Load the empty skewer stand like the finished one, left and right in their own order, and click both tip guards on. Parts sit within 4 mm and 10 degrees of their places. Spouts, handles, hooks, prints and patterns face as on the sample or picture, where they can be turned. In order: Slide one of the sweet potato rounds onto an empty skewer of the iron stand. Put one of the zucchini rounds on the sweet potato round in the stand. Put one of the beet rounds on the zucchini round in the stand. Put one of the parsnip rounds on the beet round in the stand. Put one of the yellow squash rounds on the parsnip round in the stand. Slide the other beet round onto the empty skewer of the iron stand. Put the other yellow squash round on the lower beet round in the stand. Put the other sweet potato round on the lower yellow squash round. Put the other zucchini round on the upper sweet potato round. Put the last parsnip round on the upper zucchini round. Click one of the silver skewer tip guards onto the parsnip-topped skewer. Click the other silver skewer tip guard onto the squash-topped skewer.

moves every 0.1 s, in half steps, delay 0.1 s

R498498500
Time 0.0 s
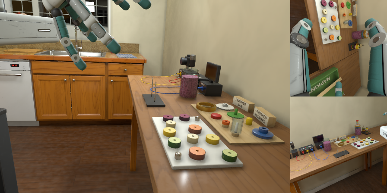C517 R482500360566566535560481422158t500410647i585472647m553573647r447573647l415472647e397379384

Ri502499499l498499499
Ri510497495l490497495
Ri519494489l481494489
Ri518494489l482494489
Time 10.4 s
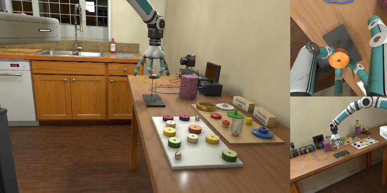C517 R513553516500600500522500402037t500474645i590471645m516523646r484521646l409471645e449442452

R496574496i498500500m482473481l501500500
R498582496
R498582496
R497582494
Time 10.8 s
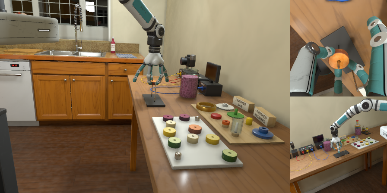C517 R513563516500600500522500402037t500474645i589471645m514524646r483521646l410471645e450450454

R497578494
R497566494
R497554494
R497538494
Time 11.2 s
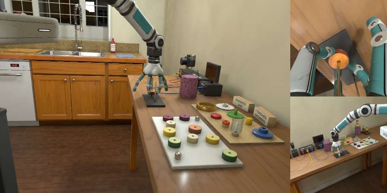C517 R513575516500600500522500402038t500475645i588471645m513524646r482521646l410471645e451460455

hold
hold
hold
R497508494t500518491m491484492r512486492
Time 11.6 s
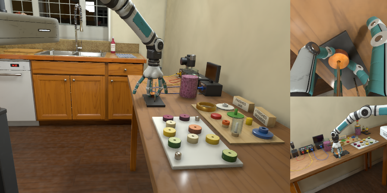C517 R513578516500600500522500402038t500475645i588471645m513524646r482521646l410471645e451462455

R497498494t500501500m500499500r500499500
R496496496t500499500m500501500r500501500
R496490496t500501500m499500500r501500500
R496468496t500501499m499499499r501499499
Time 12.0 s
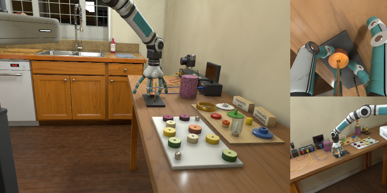C517 R513578516500600500522500402042t500472646i588471645m515526647r481523647l410471645e451460455

R496442496t500501499i502500499m500500499r500500499l499500499
R496414498t500498499i504499498m502502500r498503500l496499498
R498400496t500496501i514496493m504502501l488496493
R504398482t500496502i515495492m504501501r499503501l487496492
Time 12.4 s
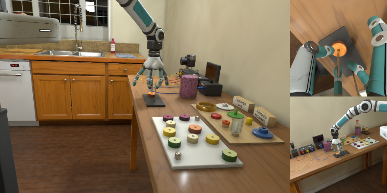C517 R513563516500600500522500402043t500471645i591470644m515526646r481524646l408470644e450450454

R509410463t500497501i516495489m503500500r500502500l487496492
R520438434i510497492l490497492
R530470410t500499500i508498493m501500500r500501500l491497493
R535490399i505498496
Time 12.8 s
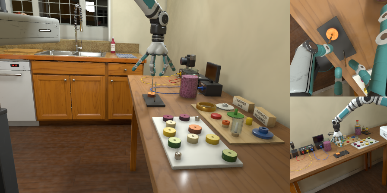C517 R516547505500600500522500402048t500468646i609465633m518526646r480526646l393465634e449434448

R533498399l496499496
R533500399
R533502399l499500499
R533502399l498499498
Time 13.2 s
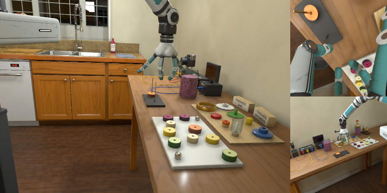C517 R525547483500600500522500402049t500467646i613463629m519526647r480526646l390465632e454427437

R533502399l498499498
R533500399l496499496
R533500399
R533500399
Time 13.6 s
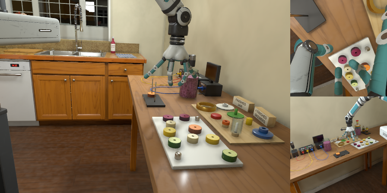C517 R533548460500600500522500402049t500467646i613463629m519526647r480526646l390464632e458424427

R533502399
R533502399
R533500399
R533500397
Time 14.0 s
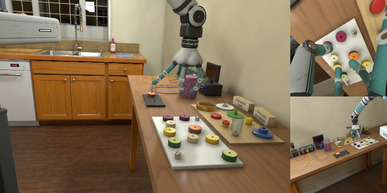C517 R541549438500600500522500402049t500467646i612463629m519526647r480526646l389465631e462424416

R533502397
R533504399
R535506401
R533514401
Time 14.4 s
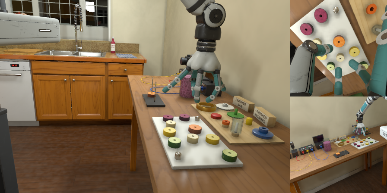C517 R549550415500600500522500402049t500467646i612463629m519526647r480526646l389465631e466426405

R533520401
R531528402
R530536406
R528544414
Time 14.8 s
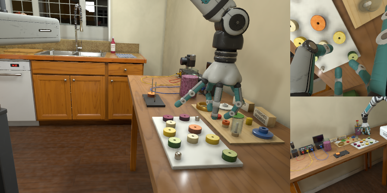C517 R557555393500600500522500402049t500467646i612463629m519526647r480526646l389465631e471434394

R525544422
R519536439
R512524459
R504510480
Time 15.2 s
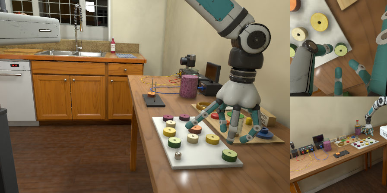C517 R562565378500600500522500402049t500467646i612463629m519526647r480526646l389465631e475448386

R499500494
hold
hold
R498514500
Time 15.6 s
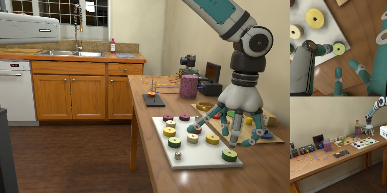C517 R563565377500600500522500402049t500467646i612463629m519526647r480526646l389465631e475450385

R498532502
R496542502
R498542500t500501500m499499500r501499500l498499498
R498532498t500504500m497496500r503496500
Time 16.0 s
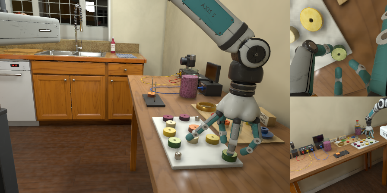C517 R563573377500600500522500402049t500467646i612463629m519526647r480526646l389464631e476455385

R496522498t500504500
R496510500t500504500m497496500r503496500
Rt500504500m497496500r503496500
Rt500504500m497496500r503496500
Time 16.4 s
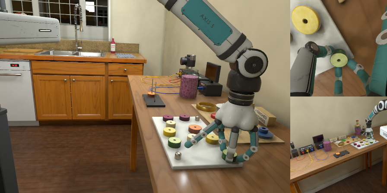C517 R563578377500600500522500402039t500472646i612463629m516522647r483522647l388464631e476460385

Rt500504500m497496500r503496500
R498494498t500501500m499499500r501500500
R498476498t500506497i499501501m497495497r503496497l500499500
R496450500t500512494i496502504m494491494r506492495l503501502
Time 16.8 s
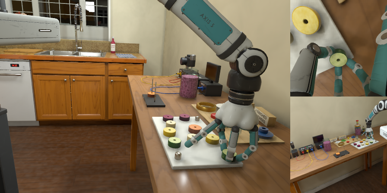C517 R563577377500600500522500402035t500474647i612463629m515521648r485520647l388464631e476460385

R493422507t500515492i494502505m492488493r508489493l506502505
R490406519i494502505l506502505
R482412545i494502505m492489494l506502505
R472428568i494502505r507490495l506502505
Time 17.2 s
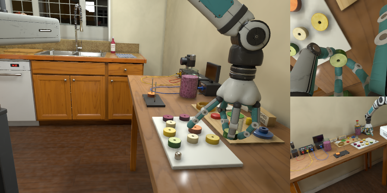C517 R562560380500600500522500402031t500476645i606466635m514519646r486519645l394466635e474446386

R466452583i494502505l506502504
R464472593l506502504
R461484599
R461488601l504501503
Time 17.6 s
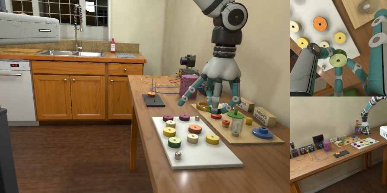C517 R554551400500600500522499402031t500476645i600468640m514519646r486519646l401468641e470432395

R459488599
R461488599
R461486599l497499498
R461488599
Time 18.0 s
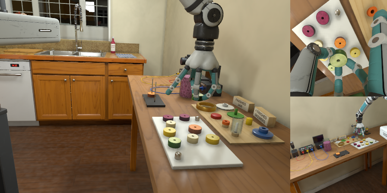C517 R546549423500600499522499402031t500476645i600468640m514519646r486519646l404469643e466426406

R461488599
R461488599
R461488599
R461490599
